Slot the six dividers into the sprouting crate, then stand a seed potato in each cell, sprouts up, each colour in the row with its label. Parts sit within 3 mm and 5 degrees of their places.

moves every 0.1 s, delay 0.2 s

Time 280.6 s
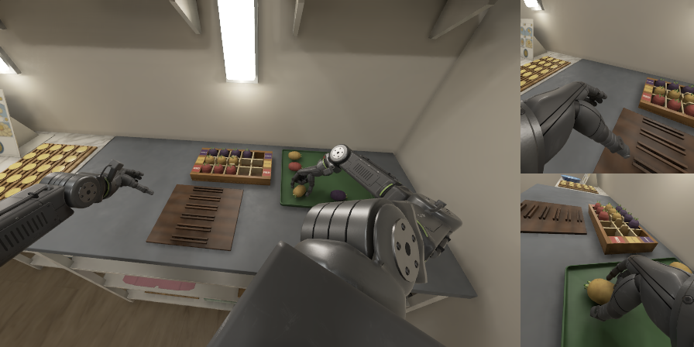C545 R540645375477591465426507566036t512506604i512572605m506537562r492533554l482533548e589591306 L415609353549580535565493424081t513510603i518411604m503410605r489410602l476412586e410555246 E446545

R492498491531492467500l500500501e505506479
R492498491533492465500l500500501e503508481
R492499492534492465500l501500501e500509485
R493501492534491465500e497512487
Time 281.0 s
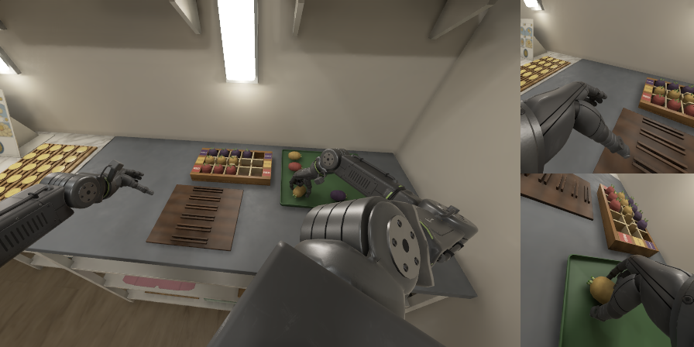C545 R540646374509599491424513563036t512506604i512572605m506537562r492533555l482533549e591591300 L415610353549580536565494424081t513510603i518411604m503410605r489410602l476412586e410555246 E446545

R493502492534491465500
R493502493533492466500
R494501493530492469500
R495500495521495478500
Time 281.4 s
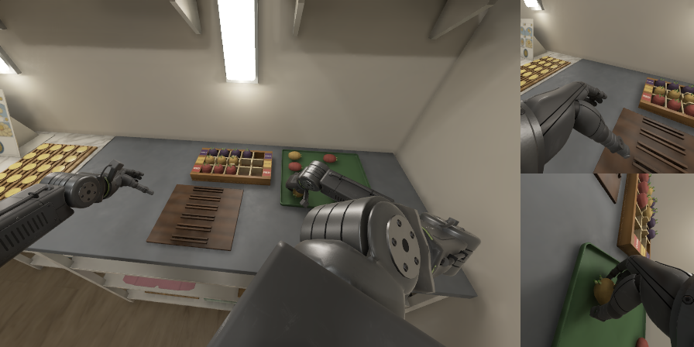C545 R539647373547583530425520562036t512506604i512572605m506537562r492533555l483533549e589596295 L415609353549580535565493424081t513510603i518411604m503410605r489410602l476412586e410555246 E446545

R498499497
hold
hold
hold
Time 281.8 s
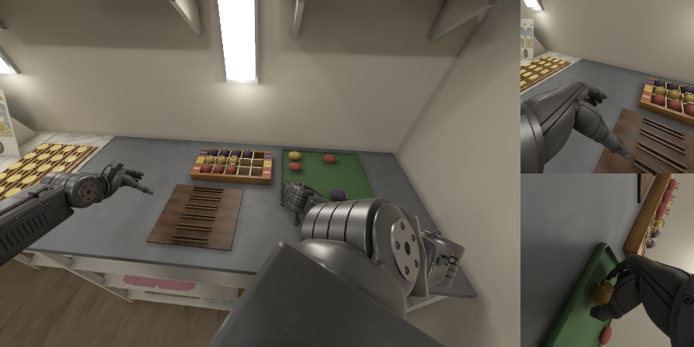C545 R538646373562561549427524563036t512506604i512572605m506537562r492533555l483533549e587601293 L415609353549580535565494424081t513510603i518411604m503410605r489410602l476412586e411555246 E446545

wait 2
Rt500505500i500495500
hold
Ri500495500
Rt500504500i500495500
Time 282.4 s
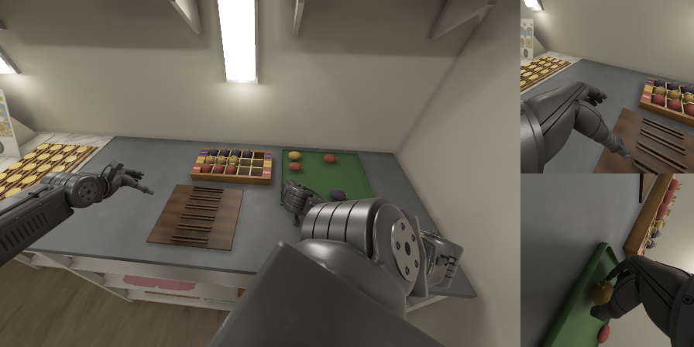C545 R538646373563560549427524563031t513509604i512568605m506537562r492533555l483533549e587601293 L415609353549580536565494424081t513510603i518411604m503410605r489410602l476412586e411555246 E446545

Rt500504500i500495500
Rt500504500i500495500
Rt500504500i500495500
Rt500501500i501500500
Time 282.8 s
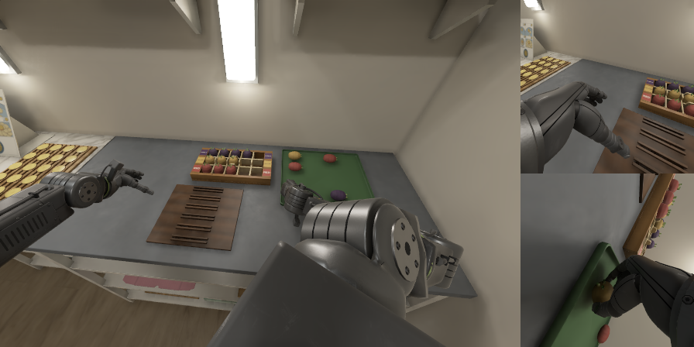C545 R538646373563560549427524563024t513513605i512563605m506537562r492533555l483533549e587601293 L415609353549580535565494424081t513510603i518411604m503410605r489410602l476412586e411555246 E446545

Rt500507499i501493499r500501500
Rt501514498i502486497m500500498r500500498l500500498
Rt501520496i502480495m500500497
Rr500500497l500500498
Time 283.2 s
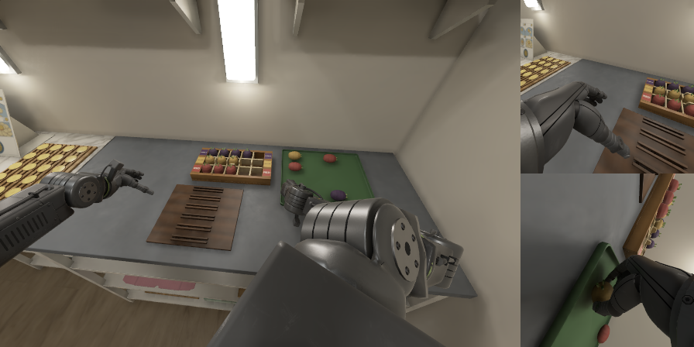C545 R538646373563560549427524563022t513515604i513561605m506537561r492533554l482533548e587601293 L415609353549580535565494424081t513510603i518411604m503410605r489410602l476412586e411555246 E446545

Rt502521495i503480494m500500497l500500498
Rr500500498
Rt502515497i502486497m500500497r500500498l501500498
Rt501509499i500491499r500500498
